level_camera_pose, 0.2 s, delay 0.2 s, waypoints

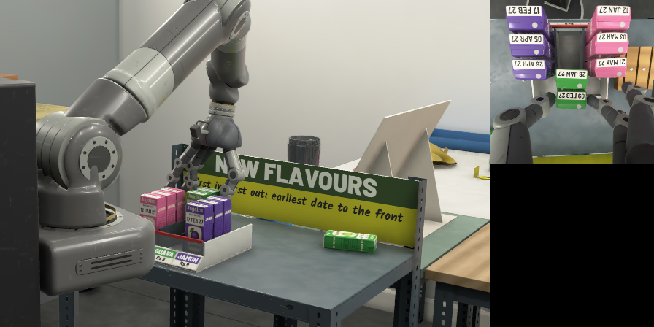R -69 435 1826, -12 99 -12, -80 -3 59, 55, tips 0 -42 176, 30 97 176, 0 36 178, -30 97 176. Base. Camera 560, 1 20 98, 100 -3 0
R483609707488599488420497559055t500500500i500500500m500500500r500500500 B500500500

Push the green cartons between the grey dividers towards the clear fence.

R483601706489599489429500570088t500485500i500527483m500519500r500527482
